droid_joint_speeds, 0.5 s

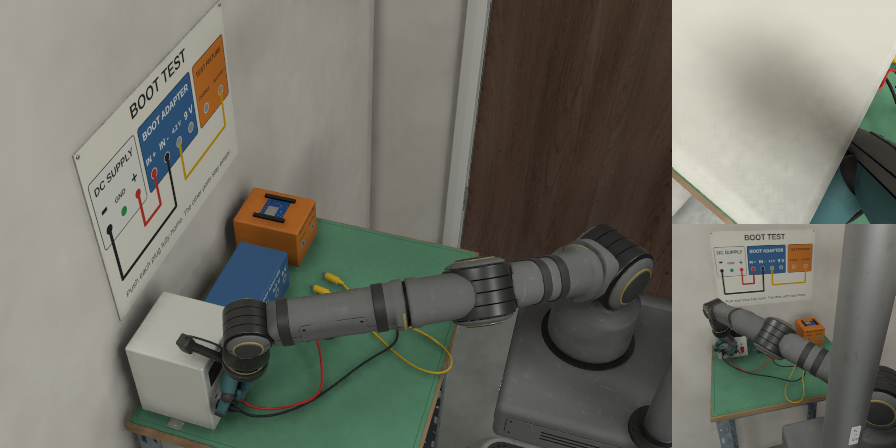R joints -54 68 -49 42 34 76 120, 558 333 33, 20 50 -85, 3 -87 -50, 12, tips 14 23 90, 14 58 92, 5 37 64. Torso joints 482. Base. Camera 159 953 1061, 25 -70 -67, -95 -32 -1

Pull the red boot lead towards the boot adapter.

[-0.31, -0.43, -0.17, 0.80, -0.16, -0.23, -0.37, 0.84, 0.000, 0.000, 0.000, -0.002, -0.002, 0.000, -0.002, 0.000, -0.002, -0.001, -0.001, 0.000, 0.000]
